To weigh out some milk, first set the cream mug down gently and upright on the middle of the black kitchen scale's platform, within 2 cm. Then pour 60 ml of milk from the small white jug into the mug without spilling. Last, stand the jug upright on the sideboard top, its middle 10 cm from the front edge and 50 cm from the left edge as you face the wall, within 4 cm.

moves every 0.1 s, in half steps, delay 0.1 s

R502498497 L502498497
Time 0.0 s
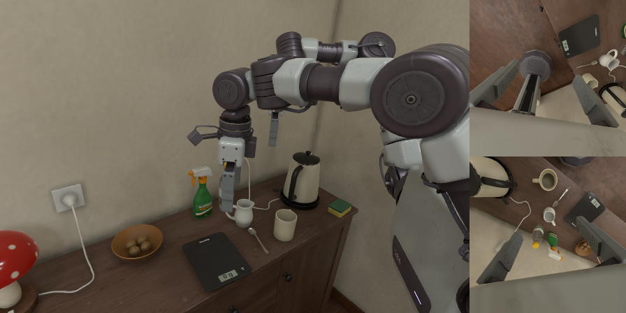C526 R537594475500600500487500401104e598521460 L505591384500600500513500599104e561518335

R502494497 L502496497
R502488497e493490499 L502488497e496494505
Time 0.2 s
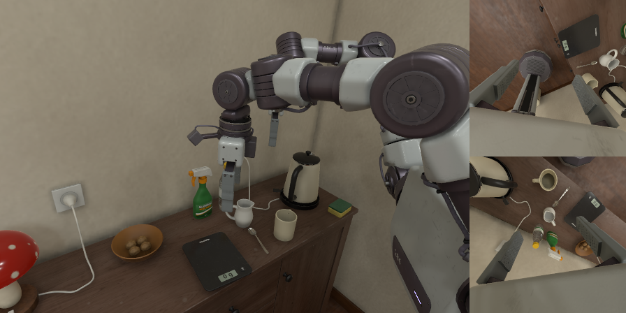C526 R537594475500600500487500401104e598521460 L505591384500600500513500599104e561518335

R502476497e494480501 L502478497e495482503
R502464497e494466501 L502464497e495468503
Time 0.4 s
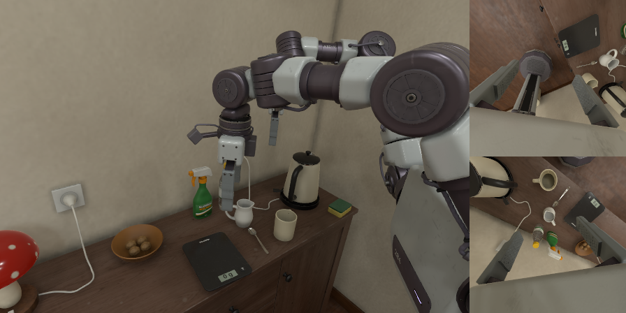C526 R537592475500600500487500401104e598521460 L504590384500600500513500599104e561518335

R502454497e493458499 L504454498e495462503
R502444497e491450495 L502444497e496456505
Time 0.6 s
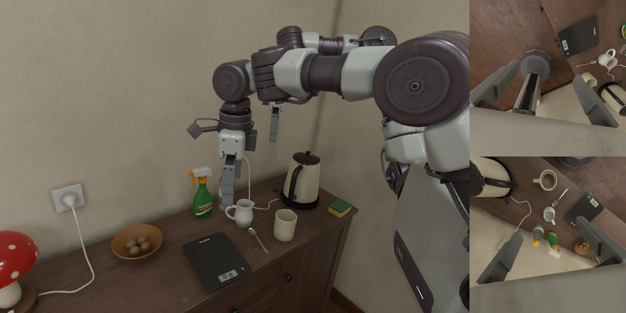C526 R537589475500600500487500401104e598518460 L505586384500600500513500599104e561514335

R502438497e491448493 L502440497e498456506
R502442497e492450494 L502444497e496456505
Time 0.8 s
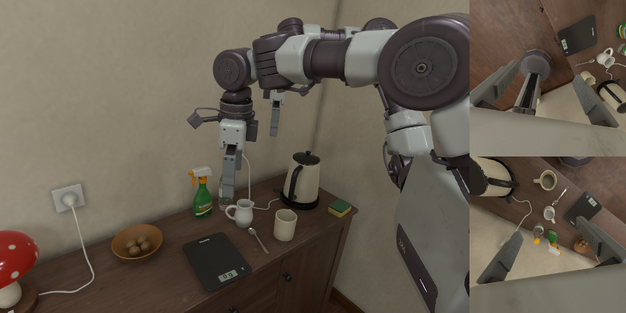C526 R537583475500600500487500401104e598513459 L505581384500600500513500599104e561510335

R502446497e492452497 L502446497e496456505
R502450497e493454499 L502448497e496456505
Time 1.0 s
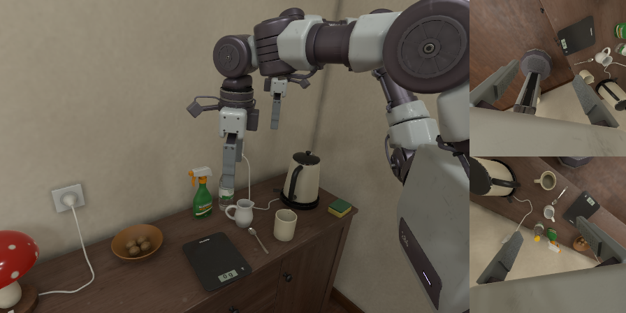C526 R537578475500600500487500401104e598507459 L505575384500600500513500599104e562505335

R502452497e494454501 L502452497e495456503
R502452497e494456501 L502454497e495458503
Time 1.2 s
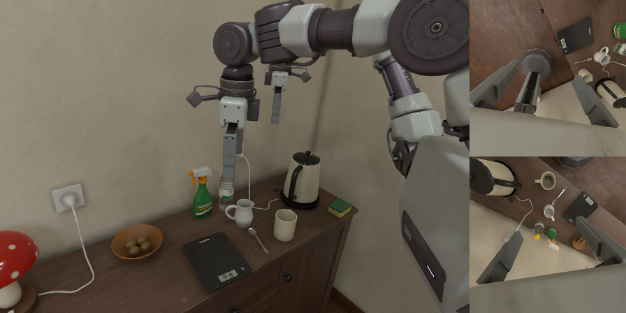C526 R537573475500600500487500401104e598503459 L505570384500600500513500599104e562500335

R502450497e493454499 L502452497e495458503
R502450497e493454499 L501450496e496458505
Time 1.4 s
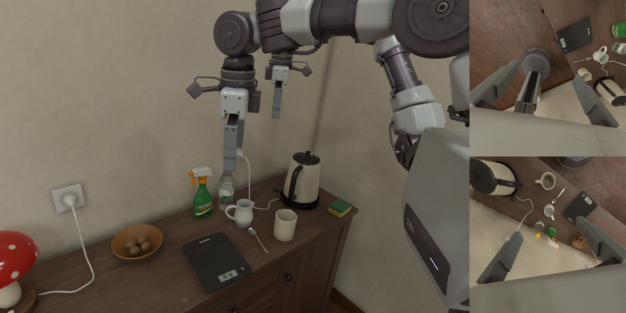C526 R537569475500600500487500401104e598498459 L505566384500600500513500599104e562496335

R502452497e493454499 L502452497e496458505
R502452497e493454499 L502452497e495458503
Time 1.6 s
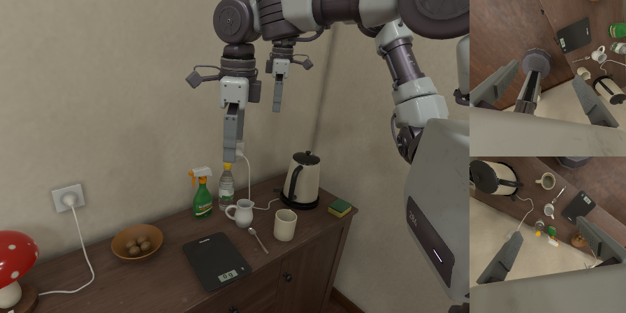C526 R537564475500600500487500401104e598494459 L504562384500600500513500599104e562491335

R502450497e493454499 L504450498e493458505
R502452497e493454499 L504452498e493458505
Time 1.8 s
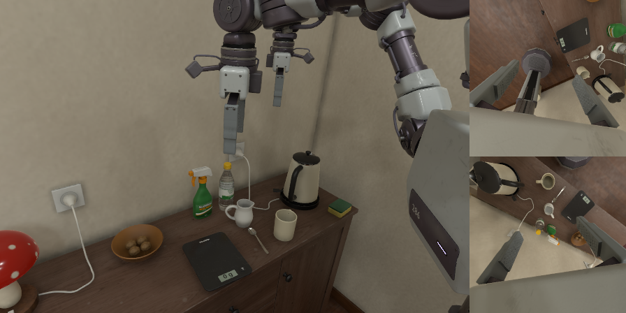C526 R537560475500600500487500401104e598489459 L504557384500600500513500599104e562487335

R502450497e493454499 L502450497e495458503
R502450497e493454499 L501450496e496456505
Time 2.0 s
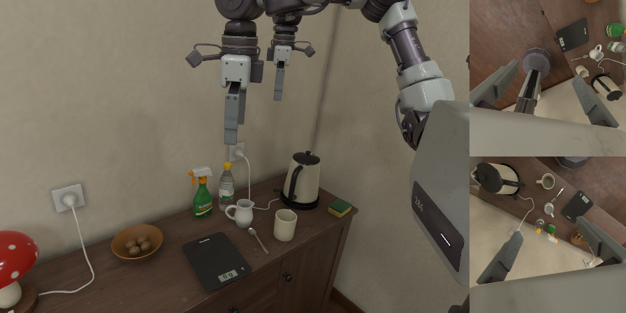C526 R537555475500600500487500401104e598485459 L505553384500600500513500599104e562482335

R502450497e494454501 L502452497e495458503
R502452497e494454501 L504452495e493458505
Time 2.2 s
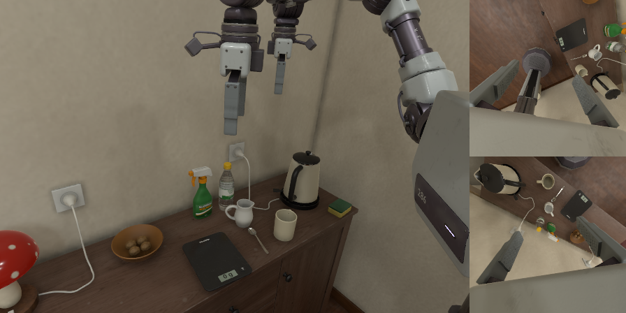C526 R537550475500600500487500401104e598480459 L504548384500600500513500599104e562477335

R502452497e494454501 L504452495e493458505
R502456497e493456505 L502456497e493458505
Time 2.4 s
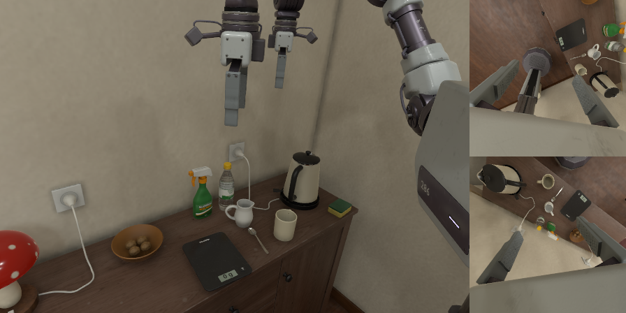C526 R537546475500600500487500401104e598475459 L505543384500600500513500599104e562473335

R504466495e494464508 L502466497e493462505
R504478495e495478506 L502480497e493478505
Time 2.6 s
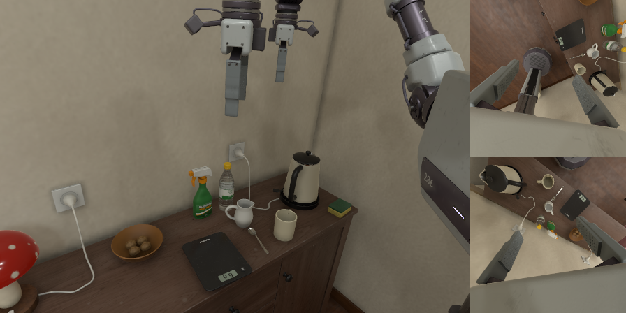C526 R537542475500600500487500401104e598471459 L505539384500600500513500599104e562468335

hold
hold
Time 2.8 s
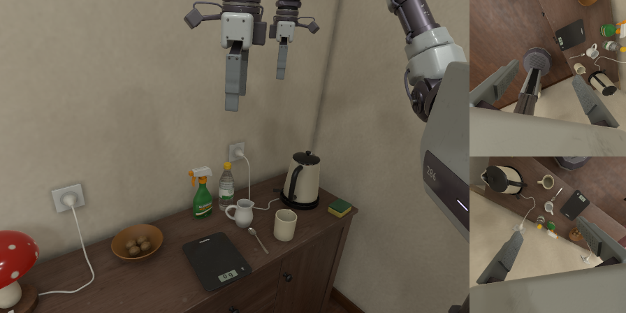C526 R538540475500600500487500401104e598468460 L505538384500600500513500599104e561465335

hold
hold
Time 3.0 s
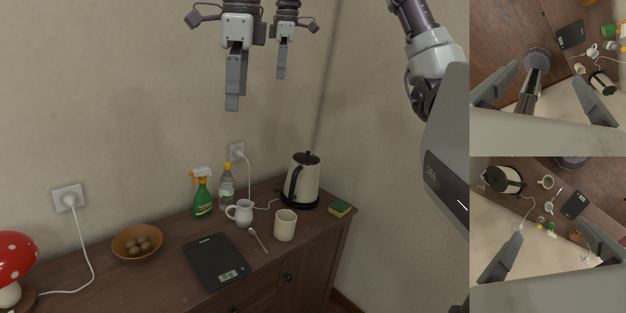C526 R537540475500600500487500401104e598468460 L504538384500600500513500599104e561465335

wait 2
R502498497500498500500
R502502497497494500500
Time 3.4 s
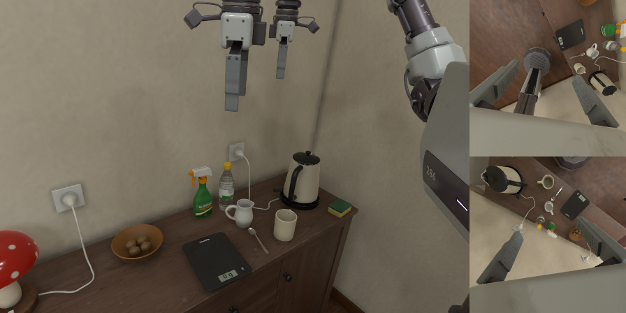C526 R537540475500600500487500401104e598468460 L504538384500600500513500599104e561465335

R504508495496488502500
R505514494492480504500 L502498497
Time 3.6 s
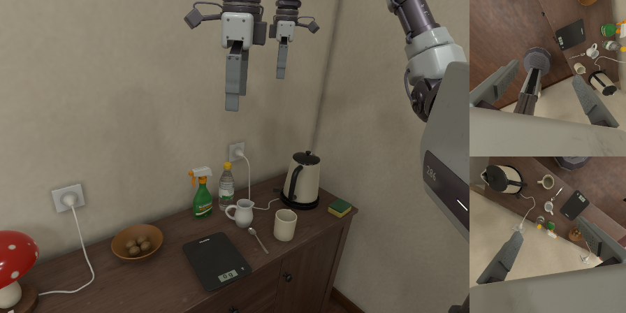C526 R537541475500600499489499401104e598468460 L505538384500600500513500599104e561465335

R503518492489474504500
R505524491486468504500
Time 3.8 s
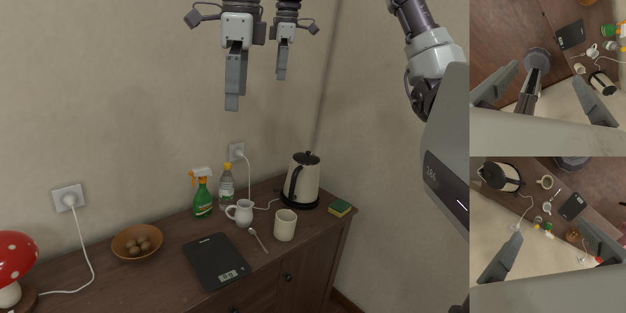C526 R537542475499600497494497400104e599469462 L504538384500600500513500599104e561465335

R504528488484462508500e504530534
R504532485481454511500e509538540
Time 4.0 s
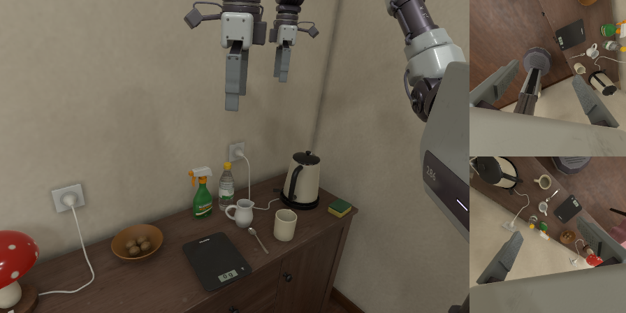C526 R537544474498600493504493400104e600471464 L505538384500600500513500599104e561465335

R504534482479448514500e512542543
R503538480478444518500e514544544
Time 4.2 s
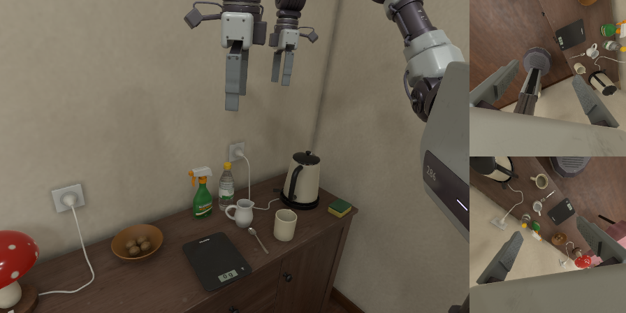C526 R538547473497599486519487403104e601474468 L505538384500600500513500599104e561465335

R504538475477440523500e518550545
R504540472476436527500e520556546
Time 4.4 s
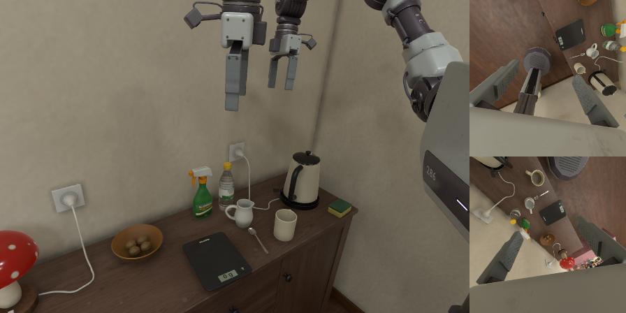C526 R538551472495597478537482409104e603478472 L504538384500600500513500599104e561465335

R505540468474432533500e520562546
R504540462473430537500e521568547
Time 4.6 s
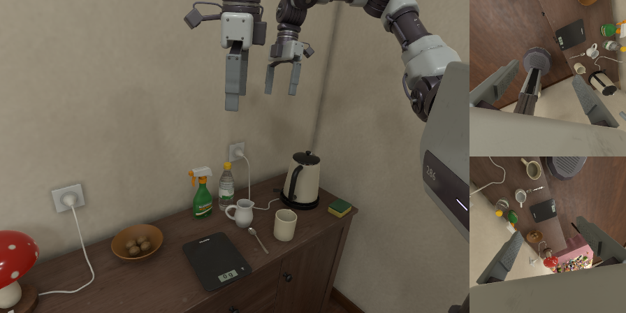C526 R538555469492595469557479420104e606483476 L505538384500600500513500599104e561465335

R504538460474428546500e523574546
R502536458474426553500e525578543
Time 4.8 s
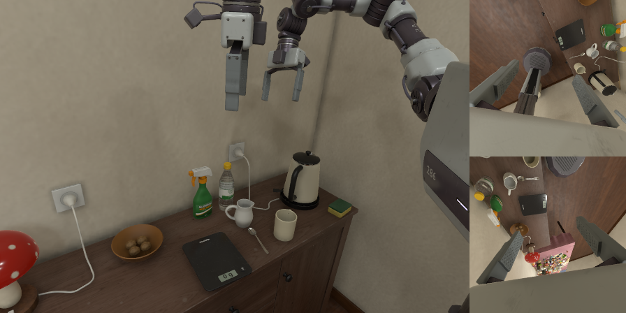C526 R538559466489590459576480438104e608489481 L505538384500600500513500599104e561465335

R503536457477428558500e526582538
R502536458480430564500e524584534
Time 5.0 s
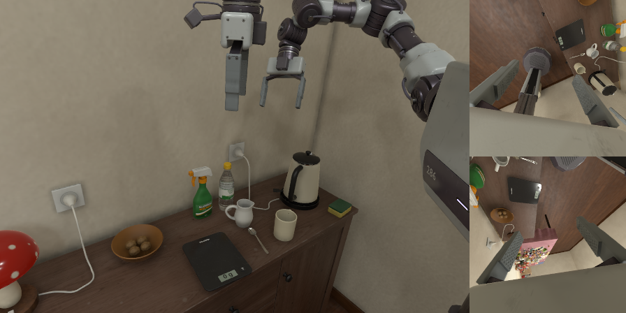C526 R538563463486584448591490460104e611497485 L505538384500600500513500599104e561465335

R501540460483432570500e522586530
R499544466487436574500e521582525
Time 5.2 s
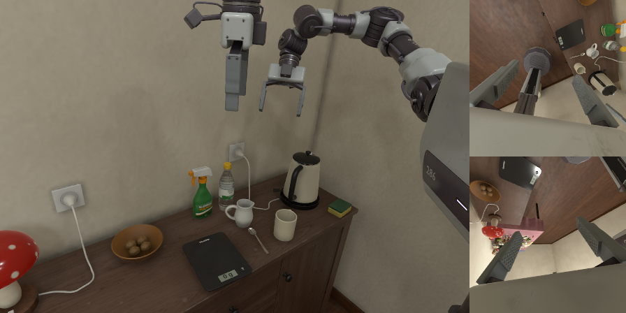C526 R538567459483577439598507482104e614505488 L505538384500600500513500599104e561465335

R498554473495442575500e519576518
R495566481505448575500e517570514
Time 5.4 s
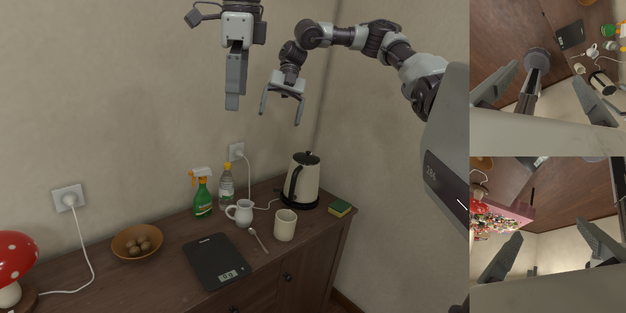C526 R538571456480569431595531502104e616513491 L505538384500600500513500599104e561465335

R494578488513452574500e514560508
R495590496520456572500e511554506
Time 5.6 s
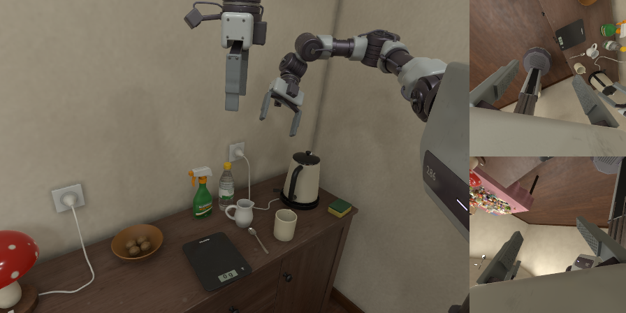C526 R537577454476564427583552518104e618521493 L505538384500600500513500599104e561465335

R499600504526460567500
R503608512532464563500
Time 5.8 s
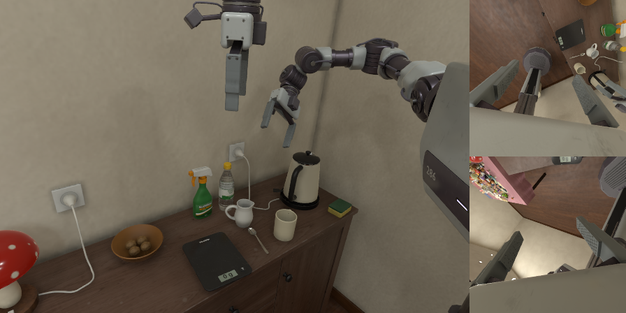C526 R536586453472562426564569533104e620526493 L505538384500600500513500599104e561465335

R509614517537464560500
R517620524541466555500
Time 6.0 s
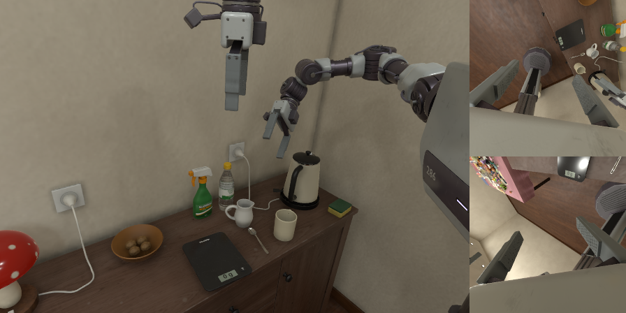C526 R536596455468562428544577547104e621531494 L504538384500600500513500599104e561465335

R525618527546466549500e506520499
R532616528547466544500
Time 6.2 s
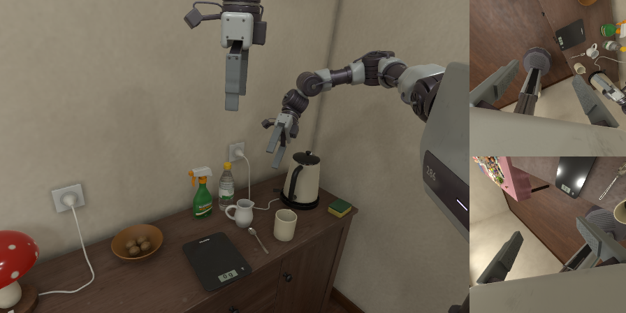C526 R537607457464565433524576560104e622534494 L505538384500600500513500599104e561465335

R537608527547466540500
R543602526546468536500
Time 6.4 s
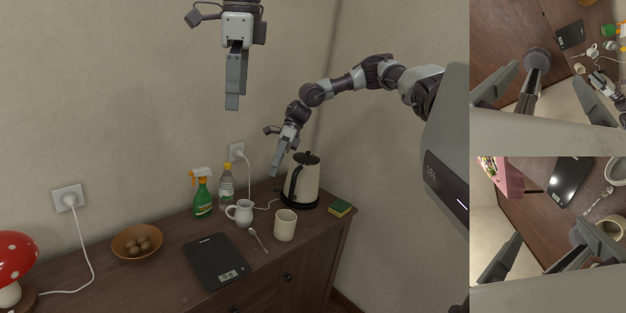C526 R539619460462569438505568573104e623536494 L505538384500600500513500599104e561464335

R546594526545468530500
R551586525543468526500
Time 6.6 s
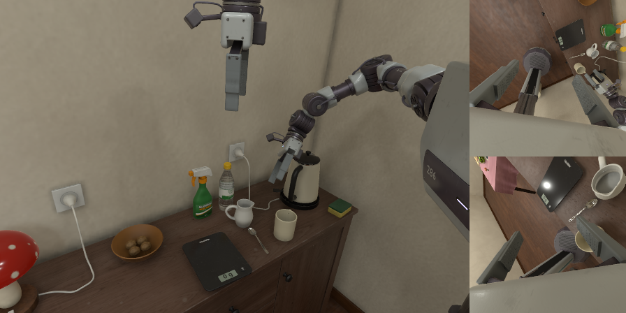C526 R542629462459573444489556582104e623538493 L505538384500600500513500599104e561464335

R551578522541468522500e512520497
R552570521538470520500
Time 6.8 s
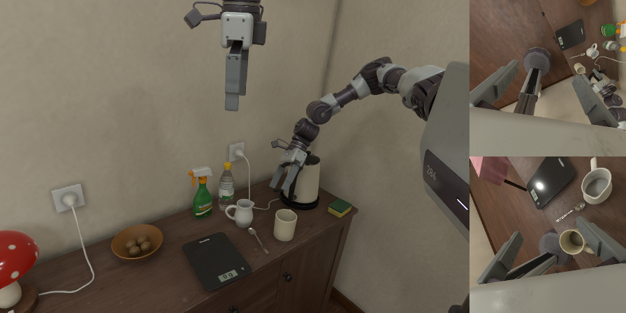C526 R547638465458576451475543587104e625540493 L505538384500600500513500599104e561465335

R549560518534472514500
R549552516531474512500
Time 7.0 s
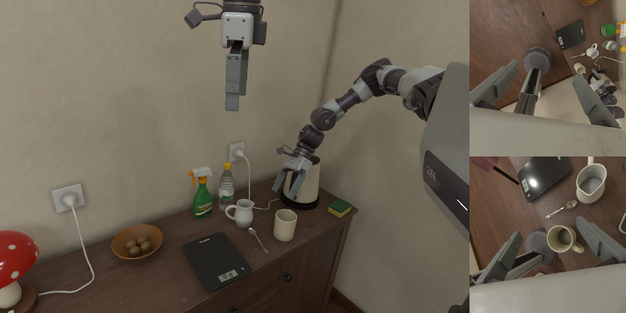C526 R551646467458579456464529588104e625541493 L505538384500600500513500599104e561465335

R546546513528476509500
R543538511524480509500
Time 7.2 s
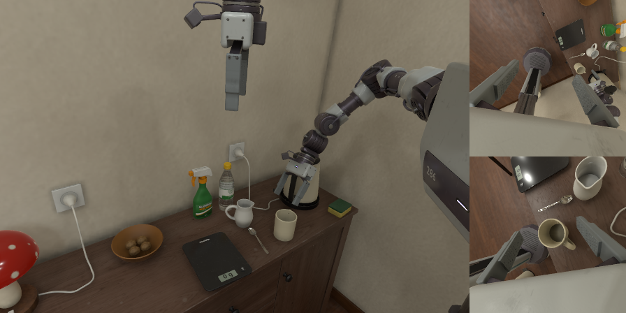C526 R556651469458582461455518587104e626542493 L505538384500600500513500599104e561465335

R535530510521482506500
R531524509518486504500
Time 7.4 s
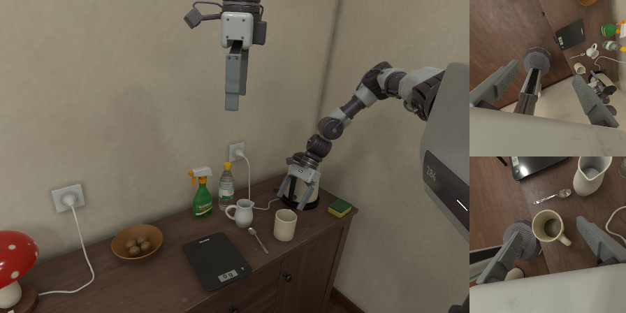C526 R559655471458584465448510585104e627543493 L505538384500600500513500599104e561465335

R523516506513488503500
R518510504509492502500
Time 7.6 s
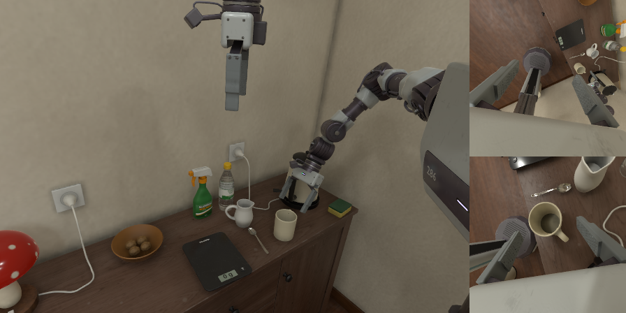C526 R562658472459585468443504582104e628544493 L505538384500600500513500599104e561465335

hold
hold
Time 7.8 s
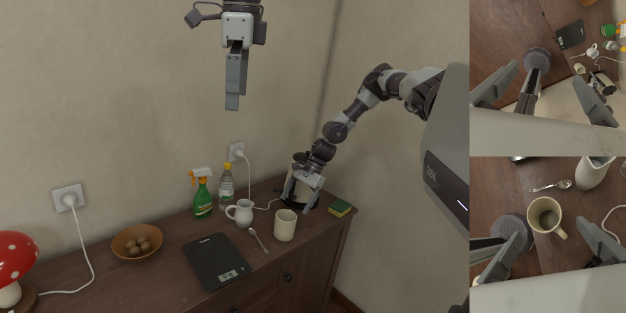C526 R564660472459586469441501581104e628544493 L505538384500600500513500599104e561465335

hold
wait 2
R505494497
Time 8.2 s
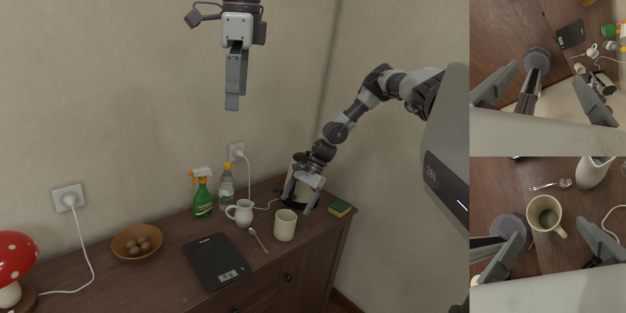C526 R564660472459586469441501580104e629545493 L505538384500600500513500599104e561465335

R507494495
hold
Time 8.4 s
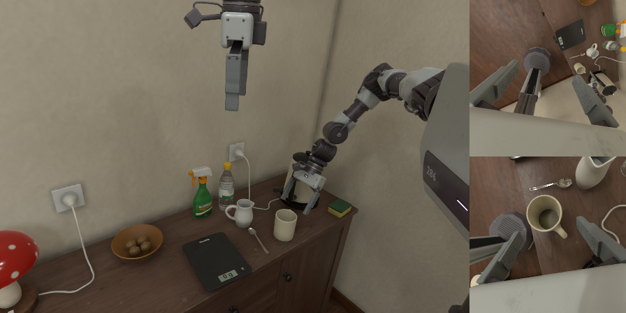C526 R565660472460586469441501580104e628544493 L505538384500600500513500599104e561465335

hold
hold
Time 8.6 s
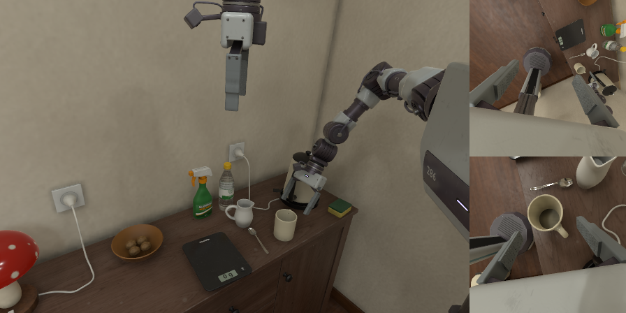C526 R565660472459586469441501580104e628543493 L505538384500600500513500599104e561465335

R496514489e519540492
R489536479502498501500e531578484
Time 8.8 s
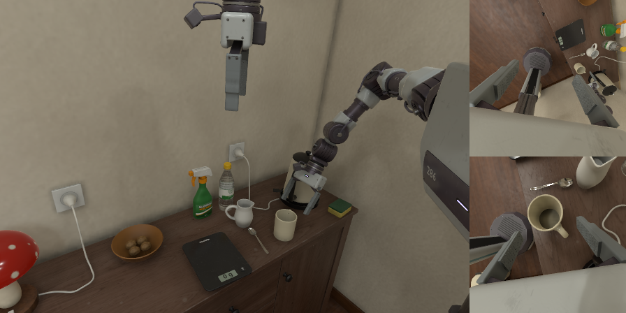C526 R565660472460586469441501580104e628543493 L505538384500600500513500599104e561465335

R476560469
R472570468
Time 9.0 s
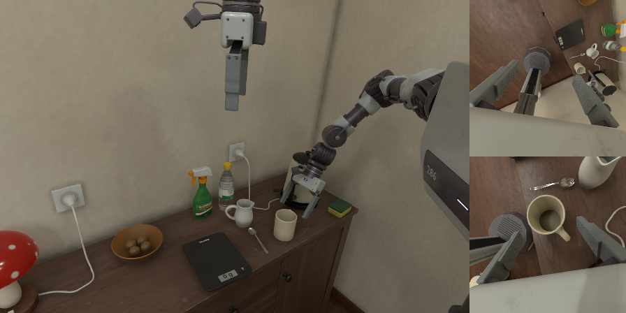C526 R563664470459586469440500580104e631550492 L505538384500600500513500599104e561465335

R471566469500498500500
R474554475
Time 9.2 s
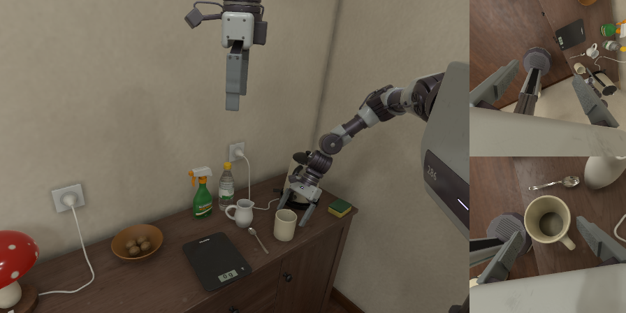C526 R560671467459586469440500580104e633561488 L505538384500600500513500599104e561465335

R481538482
R490524487
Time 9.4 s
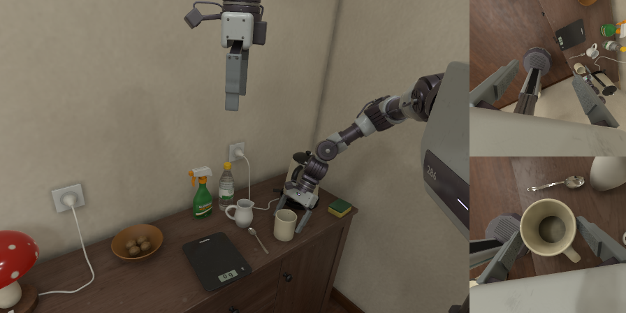C526 R558677465460586469439500579104e632569486 L504538384500600500513500599104e561465335

hold
hold
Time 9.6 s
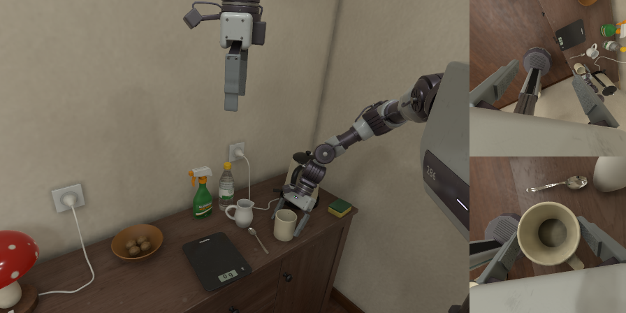C526 R556679464460586469439500579104e631573484 L504538384500600500513500599104e561465335

R503498500
hold
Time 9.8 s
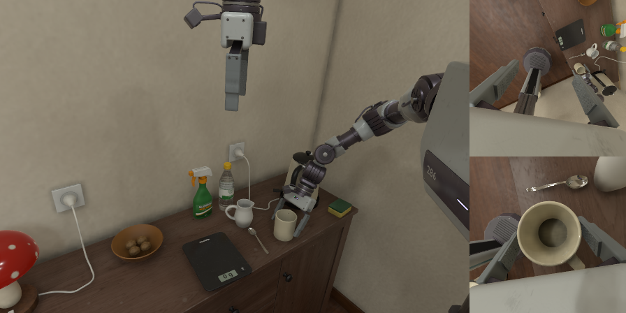C526 R557679464460586469439500579104e631573484 L505538384500600500513500599104e561465335

hold
hold
hold
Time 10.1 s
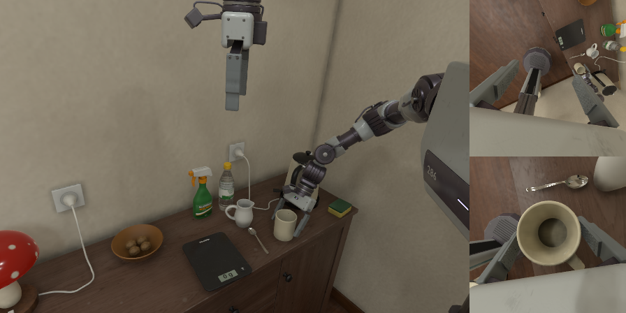C526 R556679464460586469439500579104e631573484 L505538384500600500513500599104e561465335

R501498498
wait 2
R501498498500500500460
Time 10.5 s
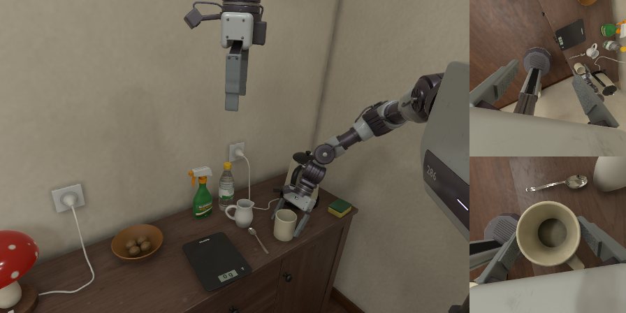C526 R556679464460586469439500579104e631573484 L505538384500600500513500599104e561465335

R501498498500500500460
R501498498500500500460
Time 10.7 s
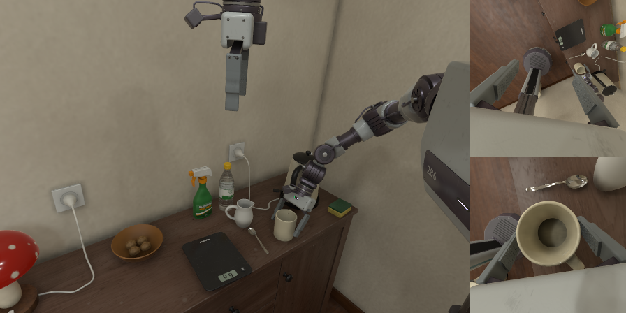C526 R556679464460586469439500579103e631573484 L505538384500600500513500599104e561465335

R502498497500500500460
R502498497500500500467
